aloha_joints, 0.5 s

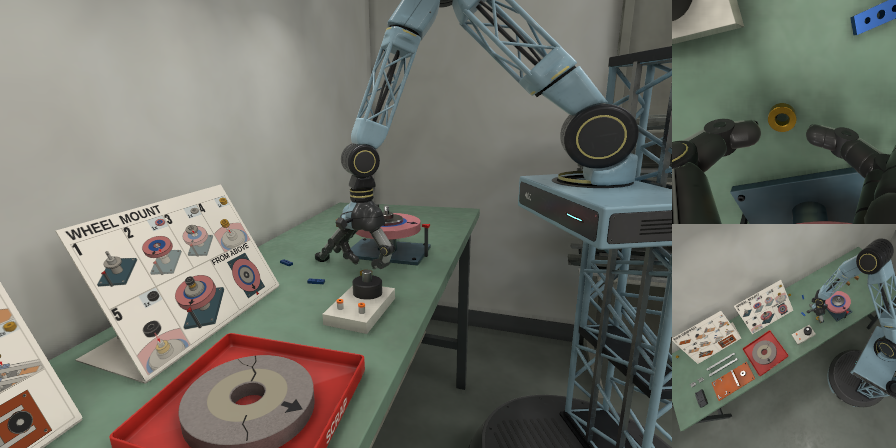R joints 24 37 16 123 -25 23 55, 582 -88 33, -1 0 -100, 75 -66 -1, 45, tips 0 -35 158, 30 125 157, 0 33 160, -30 124 157. Torso joints 556. Camera 636 943 439, 2 -96 -27, -100 0 -6
[0.410, 0.647, 0.286, 2.152, -0.444, 0.406, 0.956, 0.29, 0.000, -0.035, 0.158, 0.030, 0.125, 0.157, 0.000, 0.033, 0.160, -0.030, 0.124, 0.157, 0.556]

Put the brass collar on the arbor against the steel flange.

[0.368, 0.686, 0.243, 2.150, -0.465, 0.362, 0.982, 0.24, 0.000, -0.031, 0.158, 0.030, 0.125, 0.157, 0.000, 0.029, 0.160, -0.030, 0.125, 0.157, 0.556]
